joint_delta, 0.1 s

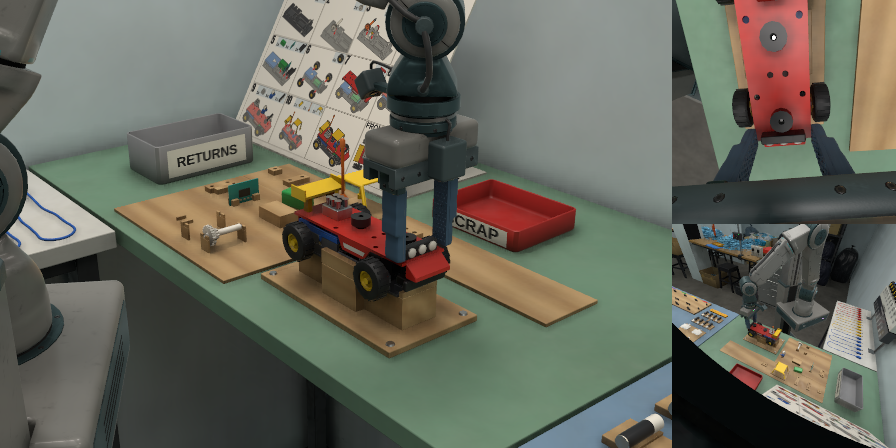R joints 56 24 -37 115 19 47 44, 90 -437 96, 0 0 -100, 53 -85 0, 54. Torso joints 432. Base. Camera -752 -260 476, 92 -10 -39, -11 -99 -1

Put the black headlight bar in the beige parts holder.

R500501500500500500500455 B500500500
